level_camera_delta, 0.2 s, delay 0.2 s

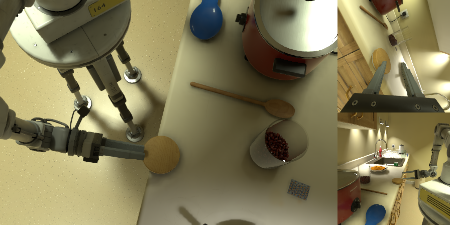R -75 904 137, 98 18 -13, 10 -86 -49, 42. Camera 972, 0 97 26, 100 0 0

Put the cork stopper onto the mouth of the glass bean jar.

R479524501465489490510
